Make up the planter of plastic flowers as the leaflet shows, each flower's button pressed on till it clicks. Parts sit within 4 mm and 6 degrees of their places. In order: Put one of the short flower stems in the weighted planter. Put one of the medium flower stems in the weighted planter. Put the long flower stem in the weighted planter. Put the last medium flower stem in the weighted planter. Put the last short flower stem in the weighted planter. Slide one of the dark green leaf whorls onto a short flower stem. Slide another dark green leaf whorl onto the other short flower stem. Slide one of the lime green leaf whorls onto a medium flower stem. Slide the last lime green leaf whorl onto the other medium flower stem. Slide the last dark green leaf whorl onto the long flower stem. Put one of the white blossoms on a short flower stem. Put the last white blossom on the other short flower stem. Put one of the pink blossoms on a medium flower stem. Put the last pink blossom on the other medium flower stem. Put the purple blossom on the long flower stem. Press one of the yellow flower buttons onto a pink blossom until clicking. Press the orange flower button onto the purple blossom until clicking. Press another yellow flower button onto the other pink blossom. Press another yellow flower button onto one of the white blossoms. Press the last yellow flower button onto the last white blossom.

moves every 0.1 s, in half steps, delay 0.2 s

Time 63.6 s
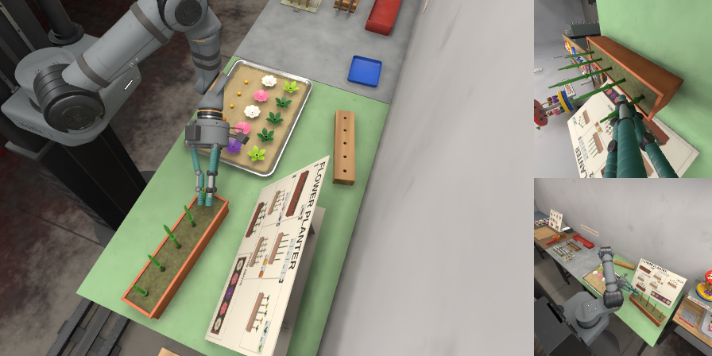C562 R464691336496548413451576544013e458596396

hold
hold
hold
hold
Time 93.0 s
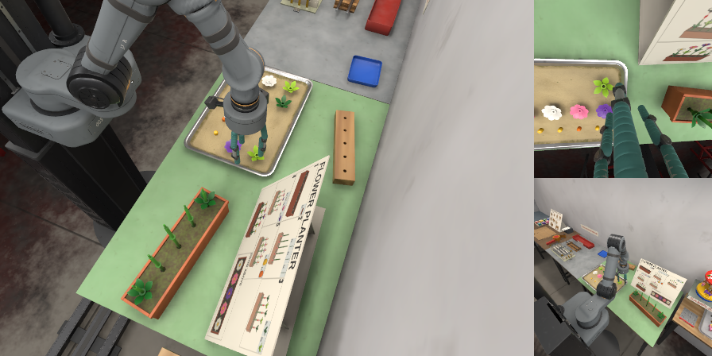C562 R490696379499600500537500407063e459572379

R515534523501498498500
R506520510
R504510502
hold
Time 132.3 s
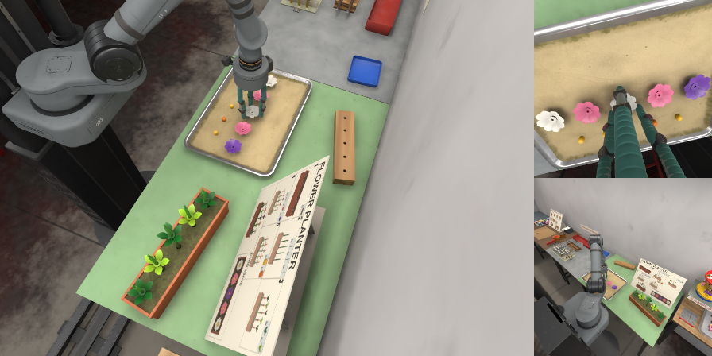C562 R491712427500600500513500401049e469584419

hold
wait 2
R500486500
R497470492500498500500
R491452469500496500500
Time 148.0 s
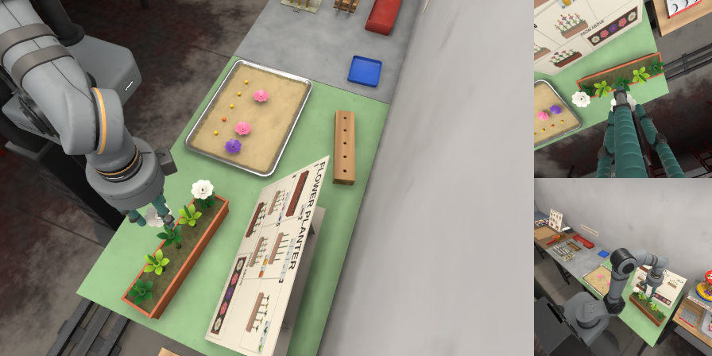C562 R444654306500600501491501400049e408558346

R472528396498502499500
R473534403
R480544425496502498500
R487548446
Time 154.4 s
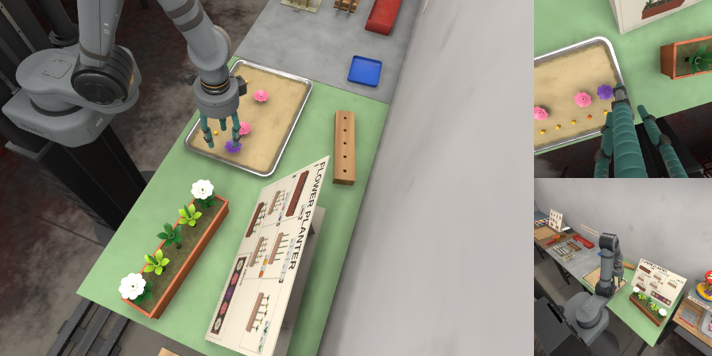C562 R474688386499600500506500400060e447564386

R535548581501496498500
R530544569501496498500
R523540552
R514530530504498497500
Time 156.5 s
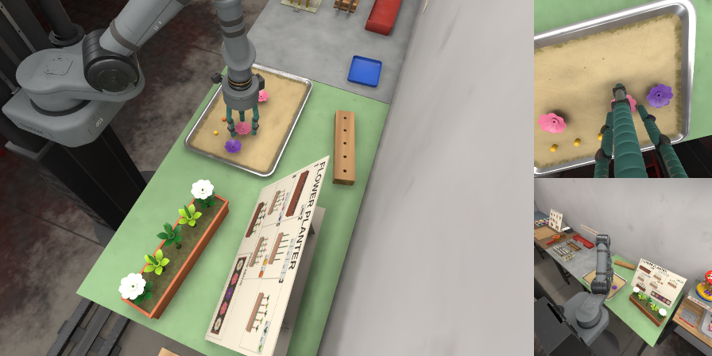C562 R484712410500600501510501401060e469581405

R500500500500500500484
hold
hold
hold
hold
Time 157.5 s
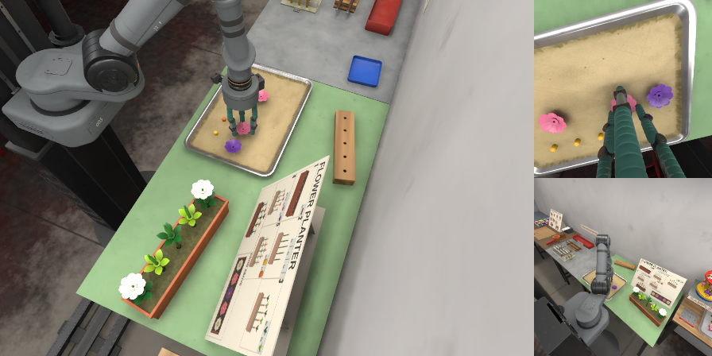C562 R484712410500600501510501401049e469581405

hold
R499486497
R497468492500502500500
R490448470500510500500
R483434449499516502500
R477432430499522502500
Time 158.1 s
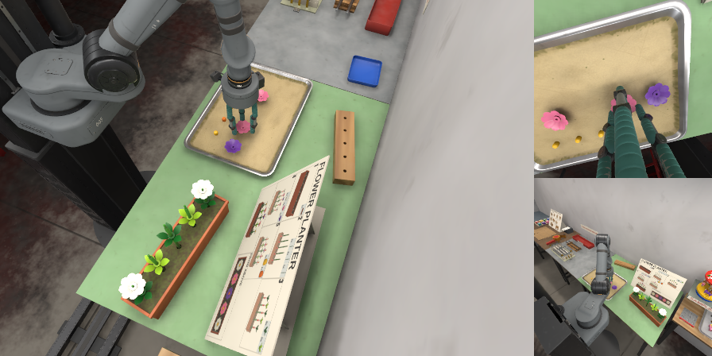C562 R484709409500600501510501400049e466578404

R475438418499526502500
R471442411499526502500
R470442409499528502500
R470442409499528502500
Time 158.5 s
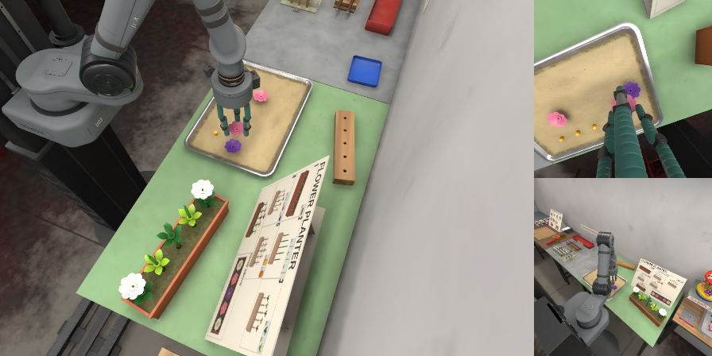C562 R479695395501600501494501400049e454567391

R472444409499528502500
R472446409499528502500
R471446407499528502500
R469446406499530502500
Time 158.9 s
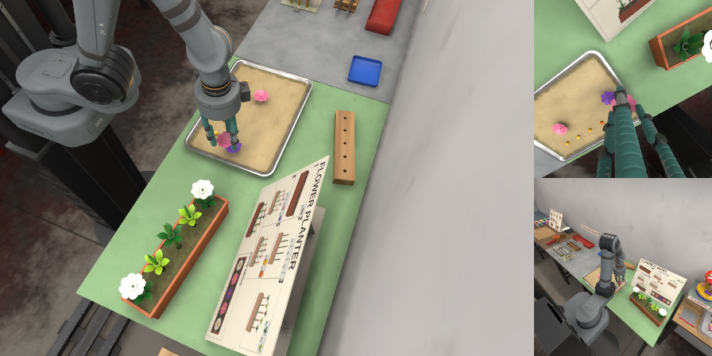C562 R472680373501600501472501404049e434559376

R469448406499530502500
R470452404497530501500
R471456402499530502500
R469460401499530502500
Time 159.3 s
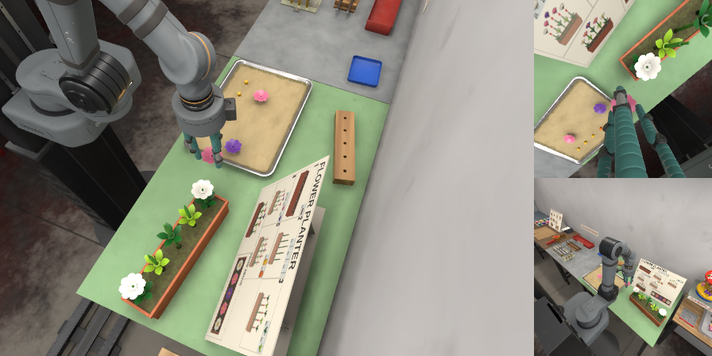C562 R466669353501600501451501413049e421557368

R469462399499530502500
R469466401499530502500
R471476407499528502500
R478496424497522501500
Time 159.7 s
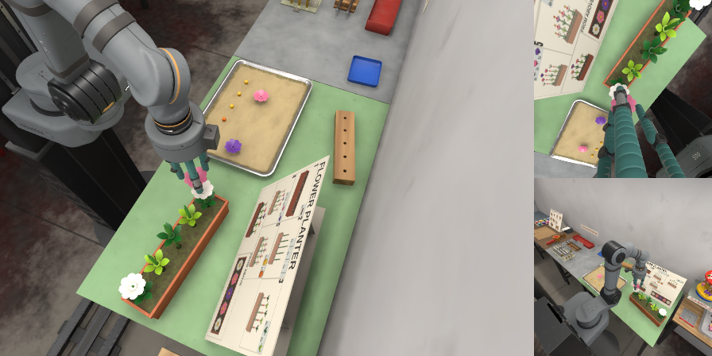C562 R459660332501600501433501426049e416557360

R483514446497516501500
R490520470498510499500
R498518490498504499500
R499512497
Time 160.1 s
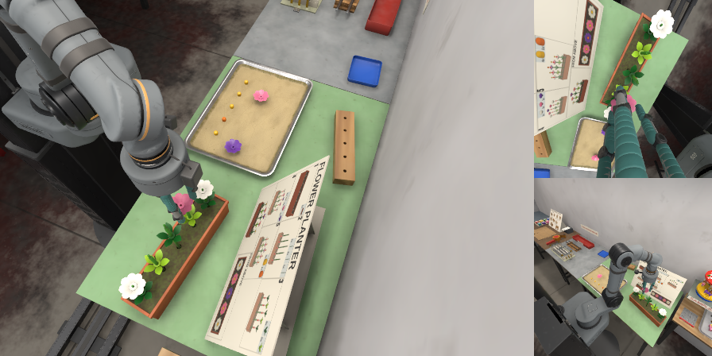C562 R454660318500600501422500437049e417558353

R500506500
hold
hold
hold
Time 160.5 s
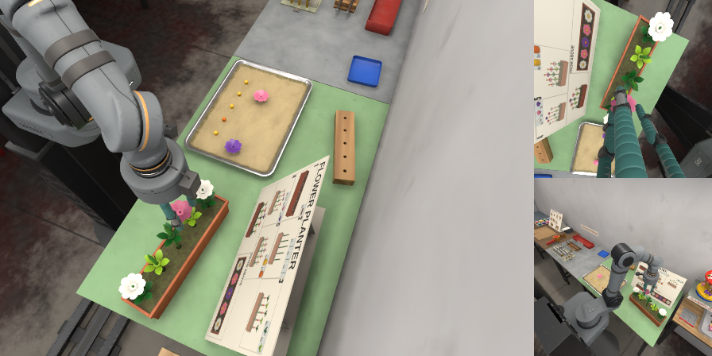C562 R454662317500600500422500438049e417559353

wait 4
R502504514
R503506529
R502510532
R502514526
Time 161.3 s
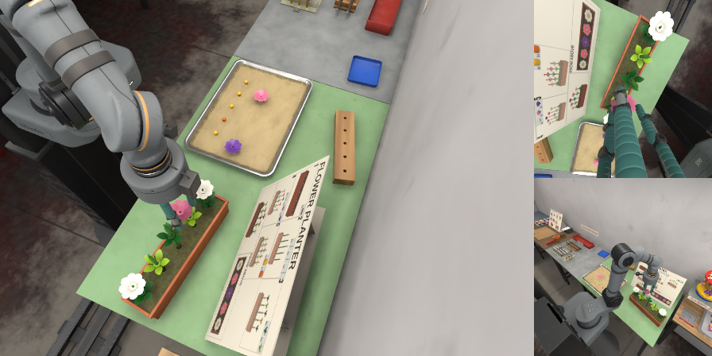C562 R454662318500600500422500438049e417558353

R502520514
R500524504
R500522500
R500518500
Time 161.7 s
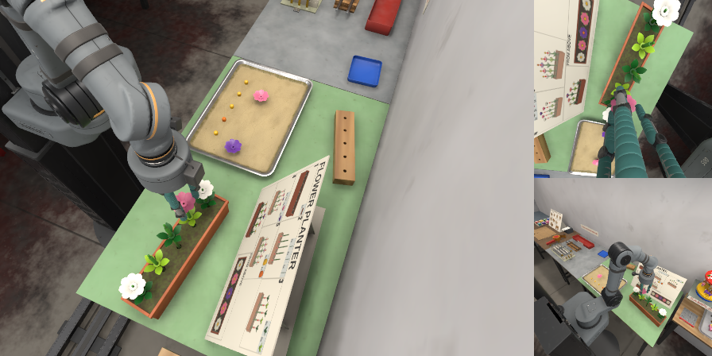C562 R455665323500600500422500437049e418558356

R500510500
R500504500
hold
hold
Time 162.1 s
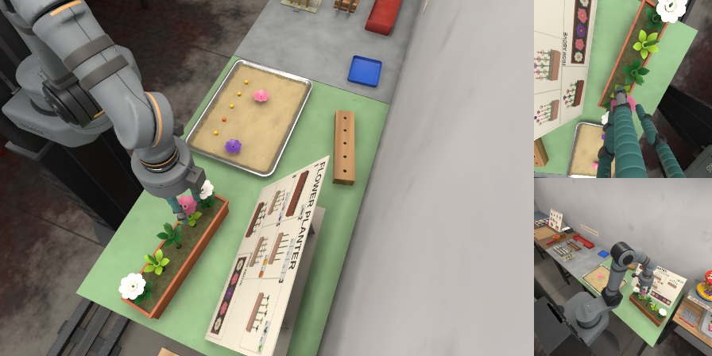C562 R455669323500600500422500438049e420559354

R500500500500500500511
hold
hold
hold
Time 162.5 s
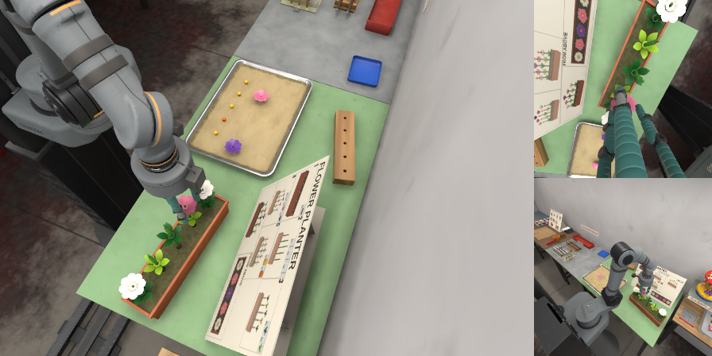C562 R455669324500600500422500438052e420559354

hold
hold
R501486503
R503474508
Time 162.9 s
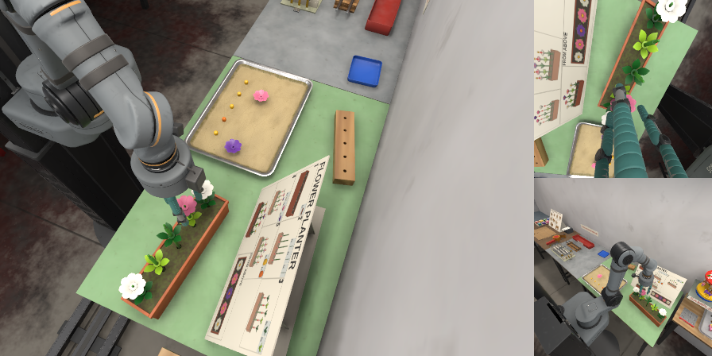C562 R455669324500600500422500438060e420559354

R510470525
R517474542
R522486558502498501500
R523500565
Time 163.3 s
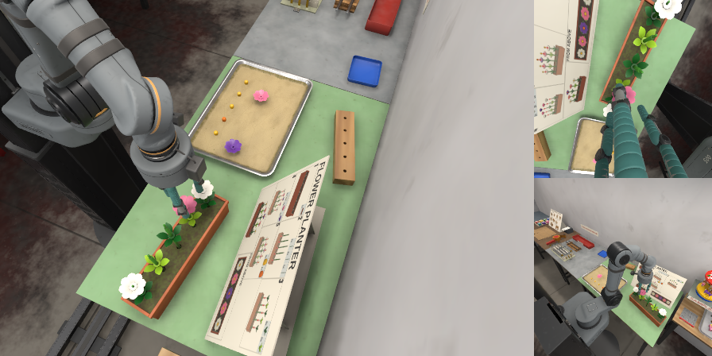C562 R456664327501600500422500438060e418558358

R525510566500498500500
R525516569500496500500
R527524579
R532532591500498500500
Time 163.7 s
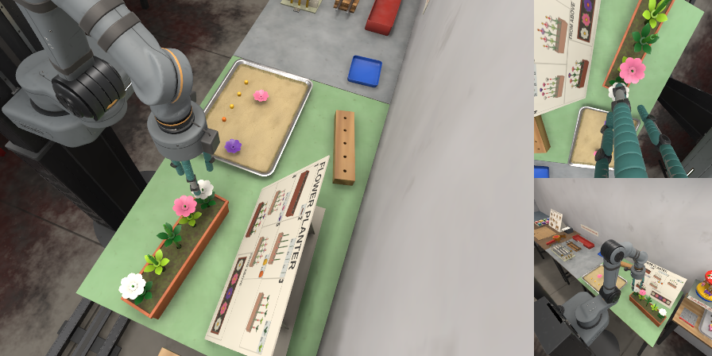C562 R461664341500600500423500436060e419557365

R534534596500496500500
R534532596
R532534595503496499500
R532534595
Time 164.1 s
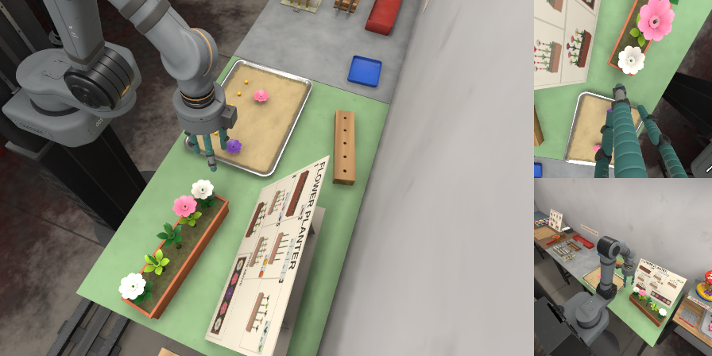C562 R469672363500600499425499434060e428558376

R535534594501496498500
R536534597
R534534596501496498500
R534532596
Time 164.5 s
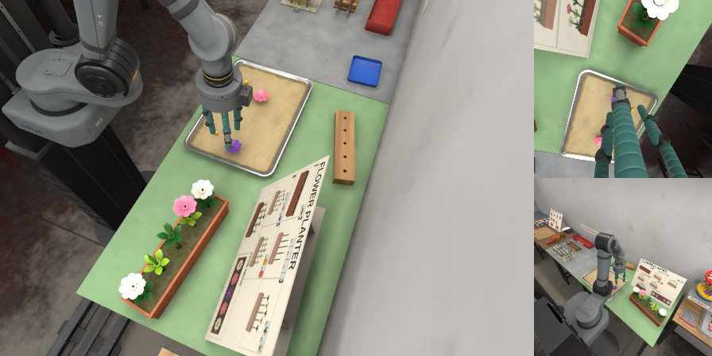C562 R477680384500600500426499432060e439560386

R534534596501496498500
R534534596
R534534596503496499500
R535532594
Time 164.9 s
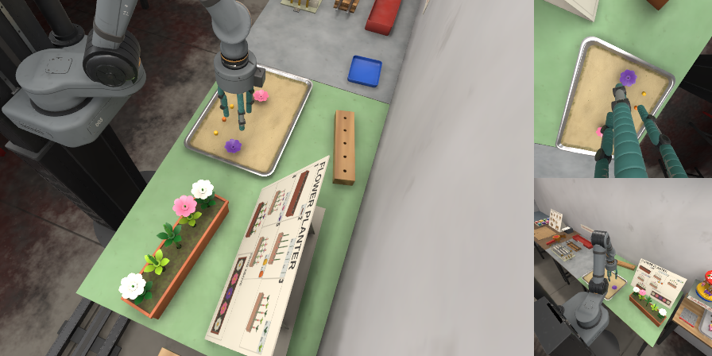C562 R484688405499600499428499431060e451565400

R535534594501496498500
R535534594
R535534594501496498500
R533534589
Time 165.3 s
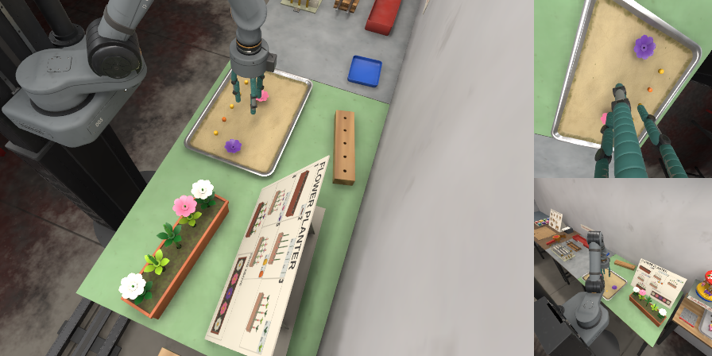C562 R491695426499600499430499429060e459573416

R527534574
R522532558502498496500
R514526534
R506518514503498499500
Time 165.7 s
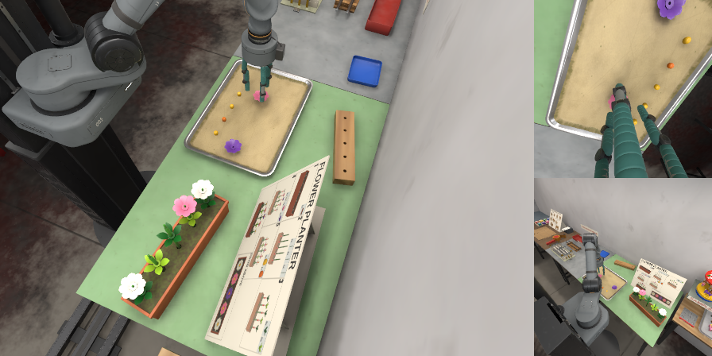C562 R497703443500600499431499428060e465582428

R503510504
R503504499
hold
hold
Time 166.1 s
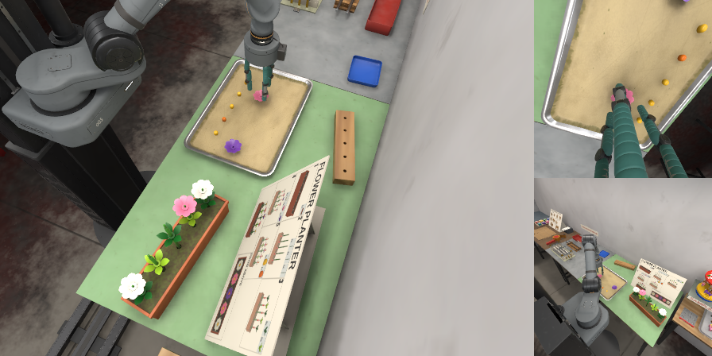C562 R498706445500600500431500427060e466584429

hold
R500500500
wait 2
R500508500
R500516500
R498524499
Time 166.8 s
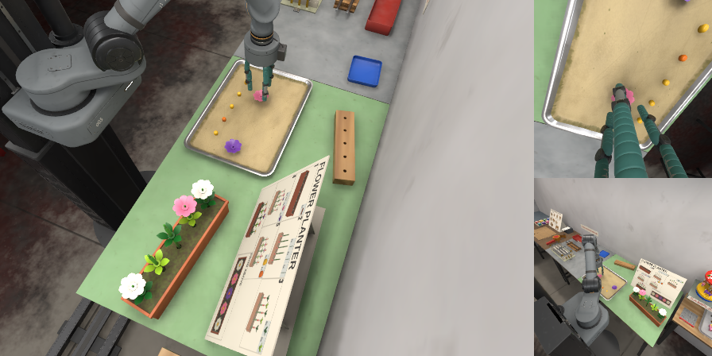C562 R498706445500600500431500427060e466584429

R498526499
R500522500
R500514500
R500506500
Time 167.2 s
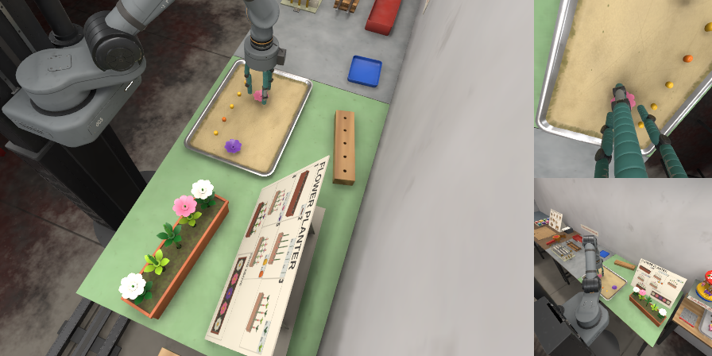C562 R498711445500600500431500427060e469588430

R500502500
hold
R500500500500498500484
hold
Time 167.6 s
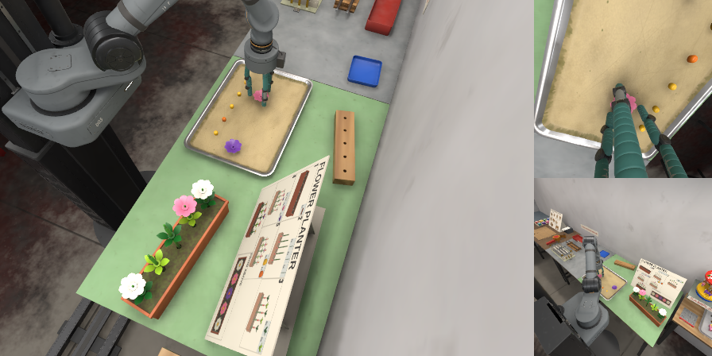C562 R498712445500600500431500427060e469589431

hold
hold
hold
hold
